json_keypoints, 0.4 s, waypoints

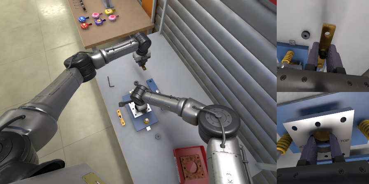R 403 149 88, 0 0 -100, 55 84 0, 28. L 636 285 156, 0 0 -100, 84 -54 0, 20. Base. Head 33 66. Camera 210 32 799, 34 22 -91, 54 -84 0
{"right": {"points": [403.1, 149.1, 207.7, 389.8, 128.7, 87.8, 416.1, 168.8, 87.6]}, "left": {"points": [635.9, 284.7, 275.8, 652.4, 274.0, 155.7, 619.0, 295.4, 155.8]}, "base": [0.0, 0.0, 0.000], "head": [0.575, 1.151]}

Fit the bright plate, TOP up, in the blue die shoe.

{"right": {"points": [404.3, 148.6, 204.4, 387.7, 124.2, 84.4, 420.5, 173.5, 84.4]}, "left": {"points": [636.6, 284.4, 276.6, 649.0, 276.2, 156.6, 624.1, 292.6, 156.6]}, "base": [0.0, 0.1, 0.001], "head": [0.573, 1.151]}
